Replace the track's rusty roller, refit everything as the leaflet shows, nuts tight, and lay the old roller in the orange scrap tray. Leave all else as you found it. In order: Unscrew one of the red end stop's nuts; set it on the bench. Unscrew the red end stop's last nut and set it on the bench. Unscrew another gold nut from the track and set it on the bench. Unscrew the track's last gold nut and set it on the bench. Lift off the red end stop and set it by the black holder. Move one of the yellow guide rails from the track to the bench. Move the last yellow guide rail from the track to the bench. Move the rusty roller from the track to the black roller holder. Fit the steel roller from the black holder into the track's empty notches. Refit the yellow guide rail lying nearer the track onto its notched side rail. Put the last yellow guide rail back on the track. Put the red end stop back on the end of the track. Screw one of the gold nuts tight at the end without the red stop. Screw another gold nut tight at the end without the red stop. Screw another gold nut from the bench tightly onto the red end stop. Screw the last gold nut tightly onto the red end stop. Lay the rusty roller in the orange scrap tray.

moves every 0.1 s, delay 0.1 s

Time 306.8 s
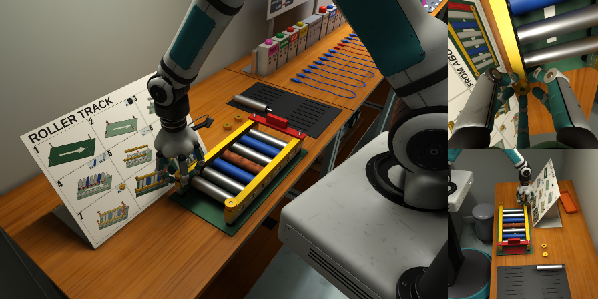C539 R471647408500600500454500411036t500474647i525492646m515521647r484521647l475492646e528505378

R501499500500554500500
R501499500500554500500
R502499500500554500500
R502499500500554500500
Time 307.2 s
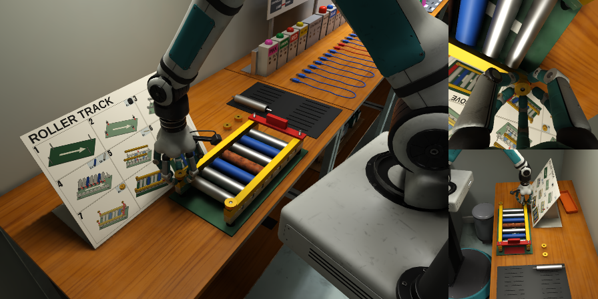C539 R471647408500600500404500471036t500474647i525492646m515521647r484521647l475492646e528505378

R502499500500554500500
R501499500500554500500
R501499500500554500500
R501499500500554500500
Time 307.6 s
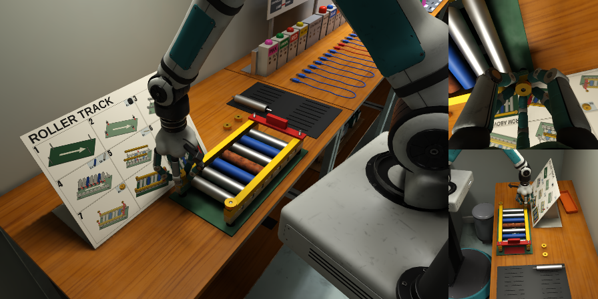C539 R471647408500600500413500548036t500474647i525492646m515521647r484521647l475492646e528505378

R502499500500554500500
R502499500500554500500
R501499500500554500500
R501499500500554500500
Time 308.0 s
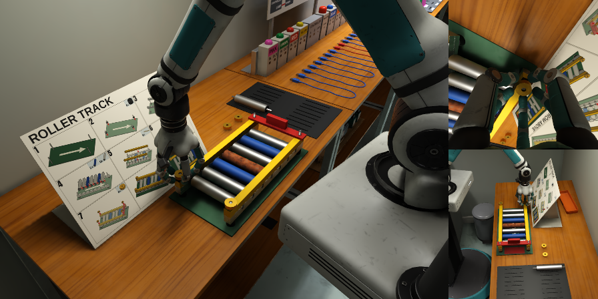C539 R471647408500600500474500597036t500474647i525492646m515521647r484521647l475492646e528505378

R501499499500554500500
R502499499500554500500
R502499500501554500500
R502499500501554500500
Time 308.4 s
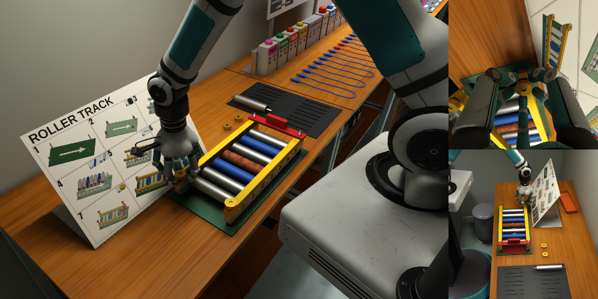C539 R471647408500600500560500580036t500474647i525492646m515521647r484521647l475492646e528505378

R501499500500553500500
R501498500500554500500t500501500m499498500r501499500l501500500
R501499500500554500500t500505500i496501500m497496500r503496500l505501500
R501499499500553500500m497496500
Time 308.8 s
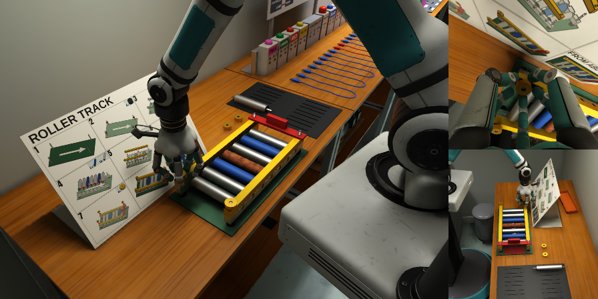C539 R471647408500600500599500514033t500475647i525492646m514520647r485520647l476493647e528505378

R501499500500538500500t500505500m497495500r503496500l505501500
R502499500500517500500t500505500i496502500m497495500r503496500l505501500
R502499500t500503500i496502500m500499499r503496500l505501500
Rt500500499i496502500r504495500l500500499
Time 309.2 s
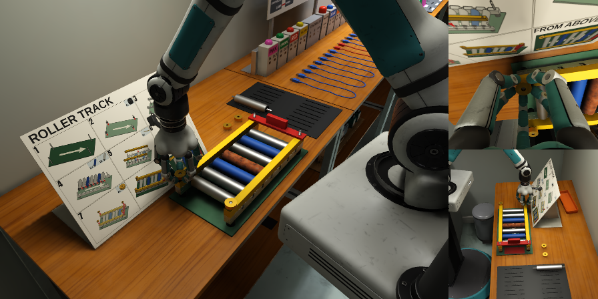C539 R471647408500600499598500479026t500479647i521493647m513517648r488516647l480493647e528505378

Rt500504498i496501498m495495497r503496498l505502498
R502500500500484500500t500509496i491503495m491489494r506492494l510503494
R501499500500462501500t500513494i486504492m488485492r509488491l516505492
R501499500500449501500i485504492r510488491
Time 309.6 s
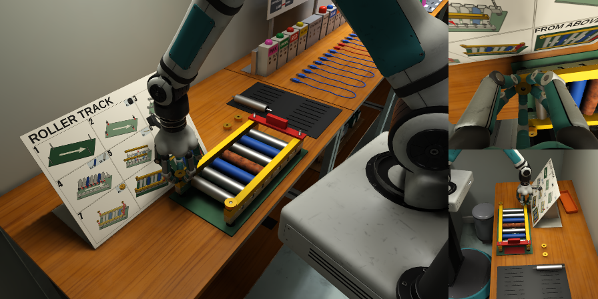C539 R471647408501600500600499496023t500480647i520494646m512516647r488515647l481493647e528505378

R501499499500446500500m490486491l515505492
R501499499500446500500
R501499499500446501500t500512494i486502492r511489491
R501499499500446501500
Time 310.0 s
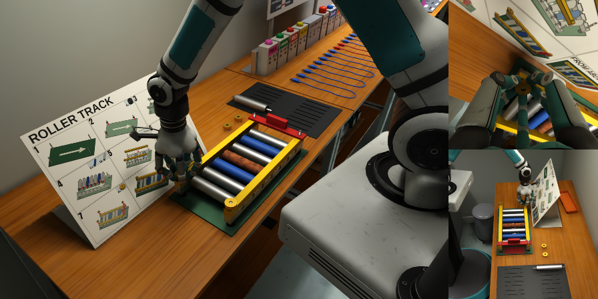C539 R471647408500600500573500568023t500480647i520495646m511516647r488514647l481494646e528505378

R501499499500446500500
R501499499500446500500
R501499499500446500500
R501498499499446500500
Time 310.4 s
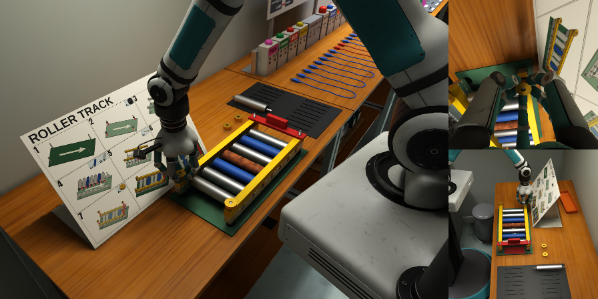C539 R471647408500600500502500600023t500481647i520495646m512516647r488515646l481494646e528505378

R501498499499446500500
R502499499500446500500
R502499499500446500500
R502498499500446500500i486501493m491486491
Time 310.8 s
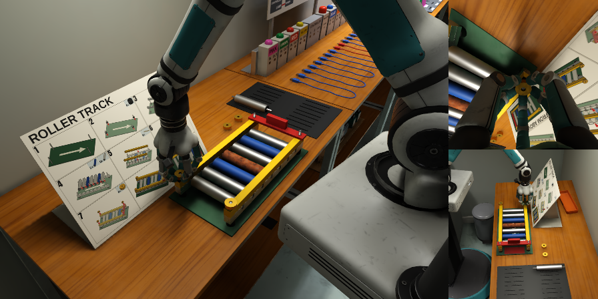C539 R471647408500600500430500571023t500481647i520495646m511516647r488515646l481495646e528505378

R502498499499446500500
R502499499499446500500
R502499499500446500500
R502498498500446500500
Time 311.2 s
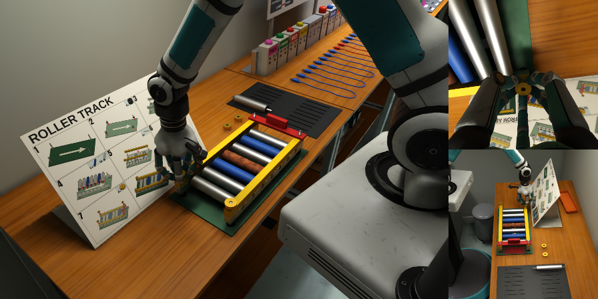C539 R471647408500600500400500499023t500481647i520494646m512516647r488515646l481495646e528505378

R502498499500446500500
R502499499500446500500
R502498499500446500500
R502498499500446500500i486501493m491486492r512489491l516503492
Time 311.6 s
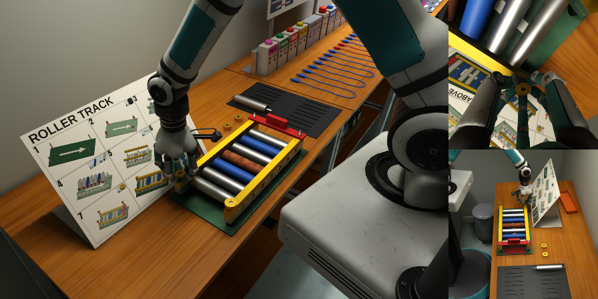C539 R470647408500600500431500428023t500481647i519494646m511516647r488515646l481494646e528505378

R502499499500446500500
R502498499500446500500
R502498499500446500500
R502499500500446500500t500507496i491501496m494492495r507494495l510502495
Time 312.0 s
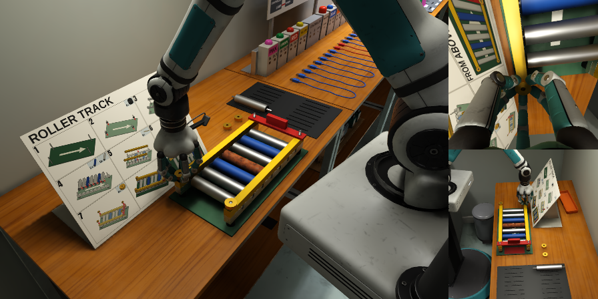C539 R470647408500600500504500400023t500480647i520494646m512515647r489515646l481494647e528505378

R502499500500446500500t500501499i498500499m499499499r501499499l502501499
R502498500500451500500t500499500i501500500m500501500r500501500l499500500
R502499500500470500500r500501500
Rm501500500r500501500l499500500
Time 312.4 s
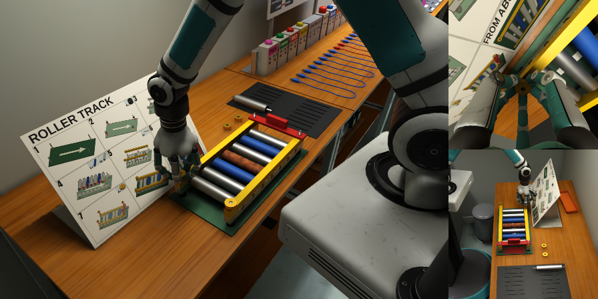C539 R471647408500600500569500428026t500478647i521494646m512517647r488516647l480493647e528505378

Rt500499500i501499500m501501500r500501500
R501499500500500500500t500496500i504498500m503503500r498503500l496499500
Rt500495499i506497499m503504499r497505499l495499499
R501499500500504500500i504498500r498504500l497499500
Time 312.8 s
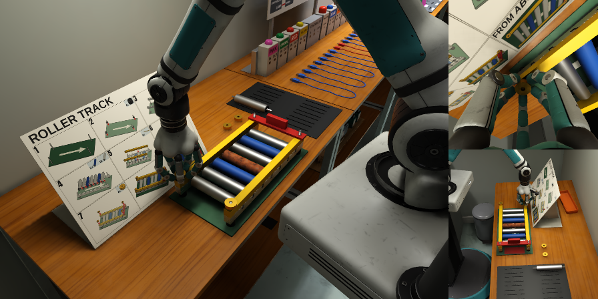C539 R471647408500600500572500431030t500476647i523493646m514518647r487517647l478493647e528505378

R502499500500522500500t500499499i502499500m501502500
R502499500500542500500i499500501
R501499500500552500500
R501498500500554500500
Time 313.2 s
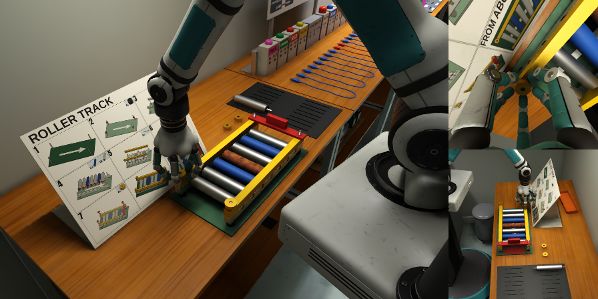C539 R471647408500600500538500407036t500474646i526491646m516521647r485521647l475492647e528505378

R501499499500554500500i499501500
R502499499500554500500
R502499500500554500500
R501499500500554500500
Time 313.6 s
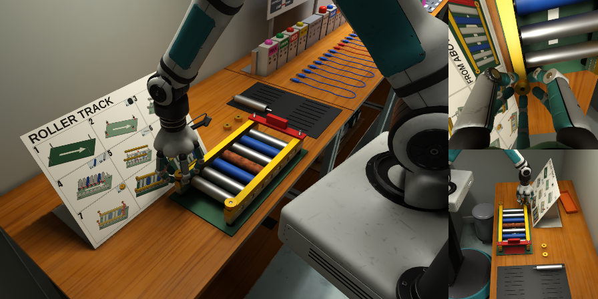C539 R471647408500600500460500408036t500474646i525492647m515521647r485521647l475492647e528505378

R501499500500554500500
R501499500500554500500
R501499500501554500500
R501499500500554500500
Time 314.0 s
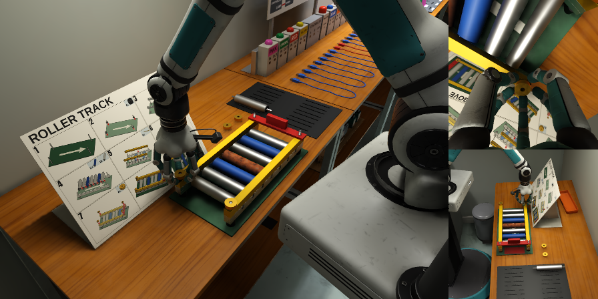C539 R471647408500600500406500465036t500474646i525492647m515521647r485521647l475492647e528505378

R502499500500554500500
R502499500500554500500
R501499500500554500500
R501499500500554500500
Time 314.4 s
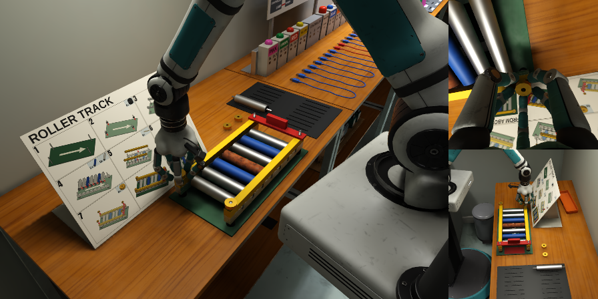C539 R471647408500600500410500543036t500474646i525492647m515521647r485521647l475492647e528505378

R502499500500554500500
R502499500500554500500
R501499500500554500500
R501499500500554500500
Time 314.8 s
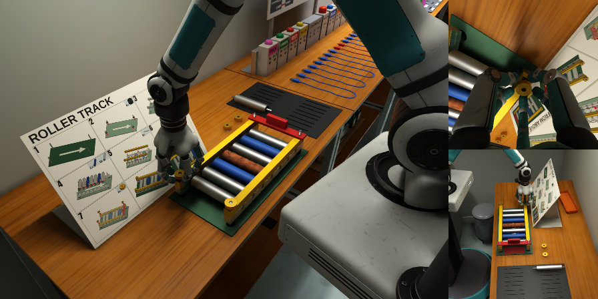C539 R471647408500600500468500595036t500474646i525492647m515521647r485521647l475492647e528505378

R501499499501554500500
R502499499501554500500
R502499500500554501500
R502499500500554501500
